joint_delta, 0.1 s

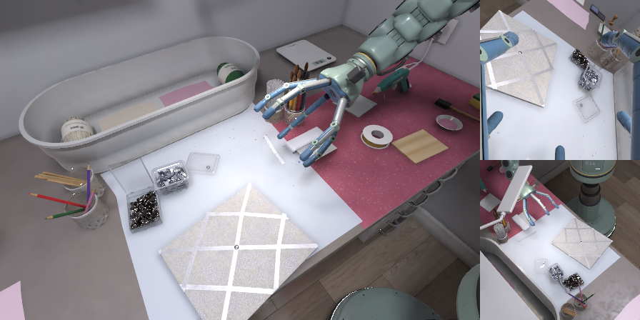R joints 63 28 1 15 59 25 -36, 493 -263 171, 63 59 -50, 53 -80 -27, 167, tips 0 -90 192, 85 -28 192, 52 72 192, -52 72 192, -85 -28 192. Torso joints 256. Camera 473 138 567, 19 -61 -77, -97 -25 -4

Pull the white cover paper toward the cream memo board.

R496506503492489481535501t500500500i501500500m500501500r500501500l499500500
